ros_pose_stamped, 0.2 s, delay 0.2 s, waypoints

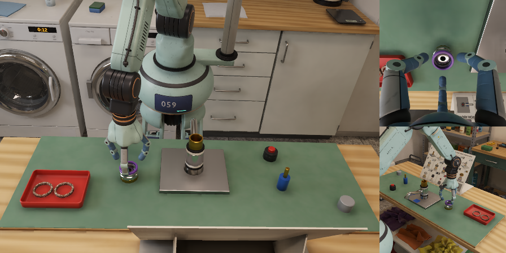R 464 -126 78, -1 0 -100, 50 87 -1, 64, tips 0 -40 146, 35 20 147, -35 20 147. Base. Camera 1176 -7 764, -79 5 -62, 3 100 5
pose: {position: {x: 0.4637, y: -0.1265, z: 0.0776}, orientation: {x: -0.258, y: -0.966, z: 0.003, w: 0.005}}
gripper: {position: 0.0639}
thumb: {thumb_x: 0.0000, thumb_y: -0.0400, thumb_z: 0.1464}
index: {index_x: 0.0347, index_y: 0.0201, index_z: 0.1468}
middle: {middle_x: -0.0346, middle_y: 0.0196, middle_z: 0.1465}
base: {forward: 0.0000, left: 0.0000, turn_left: 0.000}

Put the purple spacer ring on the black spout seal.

pose: {position: {x: 0.4637, y: -0.1265, z: 0.0576}, orientation: {x: -0.258, y: -0.966, z: 0.003, w: 0.006}}
gripper: {position: 0.0638}
thumb: {thumb_x: 0.0000, thumb_y: -0.0404, thumb_z: 0.1467}
index: {index_x: 0.0345, index_y: 0.0195, index_z: 0.1469}
middle: {middle_x: -0.0347, middle_y: 0.0196, middle_z: 0.1468}
base: {forward: 0.0002, left: 0.0005, turn_left: 0.000}
